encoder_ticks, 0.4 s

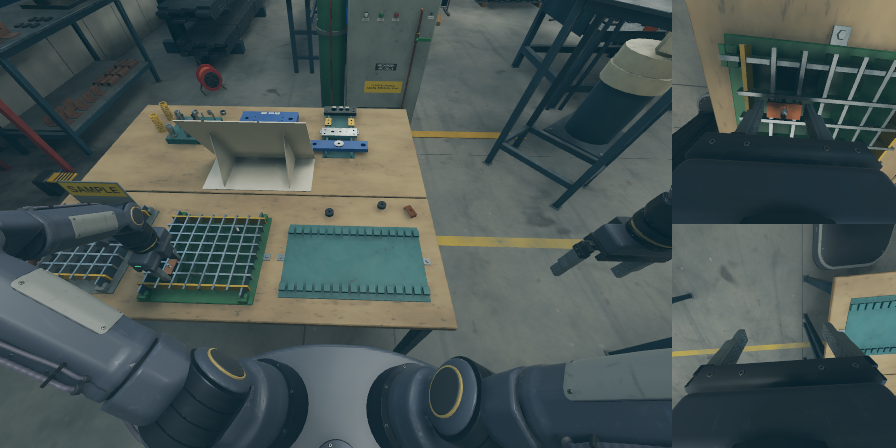R joints 21 -1 -19 98 -17 71 -36, 294 -487 259, 0 0 -100, 0 100 0, 110. L joints 53 32 19 97 -37 46 -104, 383 489 48, 0 0 -100, 100 0 0, 58. Torso joints 522. Base. Camera 46 2 723, 60 2 -80, 3 -100 0
2290,2037,1837,3163,1859,2851,1639,110,2656,2409,2260,3151,1630,2569,867,58,522,0,0,2048

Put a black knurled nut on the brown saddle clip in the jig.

2290,2038,1837,3163,1860,2851,1639,110,2615,2369,2268,3156,1653,2614,922,47,522,0,0,2048
